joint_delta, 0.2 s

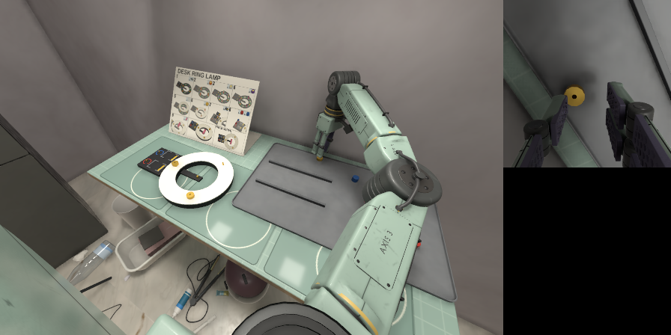R joints 21 94 -78 56 87 -104 -27, 876 80 70, -2 0 -100, -88 47 2, 36. Torso joints 588. Base. Head 28 43. Camera 229 39 523, 64 35 -68, 47 -88 0

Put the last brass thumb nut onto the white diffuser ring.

R481500503462489498705500 B500500500
